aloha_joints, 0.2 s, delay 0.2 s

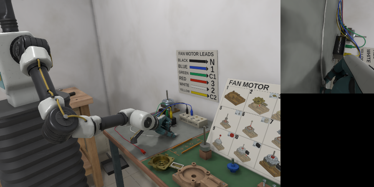R joints -15 43 97 46 -21 -68, 449 -467 13, 61 -47 -64, 61 79 0, 1, tips 15 35 124, 16 59 127, 6 44 74, -10 40 66, -21 39 59. Torso joints 429. Base. Camera -238 -1082 480, 62 74 -26, 74 -66 -12
[-0.267, 0.747, 1.698, 0.804, -0.358, -1.195, 0.01, 0.015, 0.035, 0.124, 0.016, 0.059, 0.127, 0.006, 0.044, 0.074, -0.010, 0.040, 0.066, -0.021, 0.039, 0.059, 0.429, 0.000, 0.000, 0.000]

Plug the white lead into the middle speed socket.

[-0.265, 0.745, 1.693, 0.806, -0.363, -1.198, 0.00, 0.017, 0.053, 0.118, 0.019, 0.038, 0.118, 0.006, 0.044, 0.069, -0.010, 0.040, 0.061, -0.020, 0.040, 0.056, 0.429, 0.000, 0.000, 0.000]
